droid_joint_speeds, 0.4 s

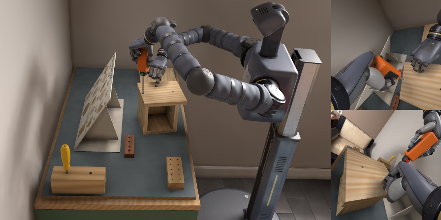R joints 78 54 -78 110 117 -35 -37, 501 -57 191, 14 46 -88, 22 85 48, 0, tips 21 44 80, 17 50 125, 6 44 74, -10 40 66, -22 38 60. L joints 114 27 -89 86 97 -70 28, 567 21 338, -3 -2 -100, -81 58 1, 34, tips 26 -19 124, 22 -70 125, 5 -65 124, -10 -43 56, -22 -42 51. Torso joints 691. Base. Camera 443 1512 1093, 0 -83 -55, -100 -5 8

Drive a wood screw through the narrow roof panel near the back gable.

[0.00, 0.00, 0.00, 0.00, 0.00, 0.00, 0.00, 1.00, 0.000, 0.000, 0.000, 0.000, 0.000, 0.000, 0.000, 0.000, 0.000, 0.000, 0.000, 0.000, 0.000, 0.000, 0.000, -0.01, 0.00, 0.00, 0.01, -0.01, 0.01, 0.01, 0.80, 0.000, 0.000, 0.000, 0.000, 0.000, 0.000, 0.000, 0.000, 0.000, 0.000, 0.000, 0.000, 0.000, 0.000, 0.000, 0.000, 0.000, 0.000, 0.000]
